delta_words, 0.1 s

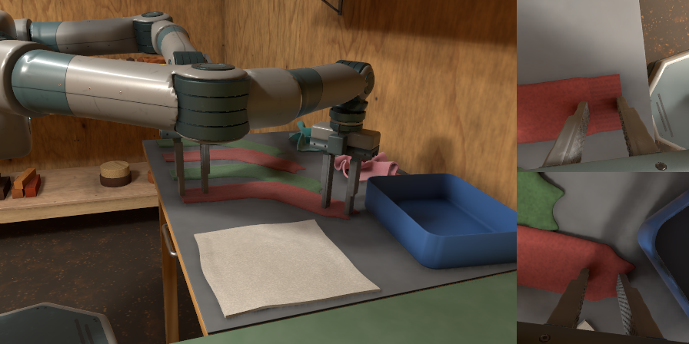R 177 386 843, -1 100 0, 83 1 -55, 40. L -133 385 907, 4 99 -12, -95 0 -32, 40. Base. Camera 1203, 1 35 94, 100 -3 0

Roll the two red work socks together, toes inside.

R down 3 L left 1 down 3 away 1 B500500500
